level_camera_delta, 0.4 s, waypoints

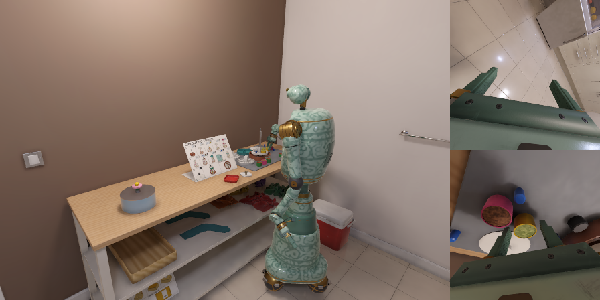R 433 724 2330, -33 94 -5, 14 -1 -99, 60. L 436 1033 1263, 49 60 -63, -29 -57 -77, 110. Base. Camera 1621, 0 30 95, 100 0 0

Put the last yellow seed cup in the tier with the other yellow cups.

R500501500500500500481 L500500500 B500500500
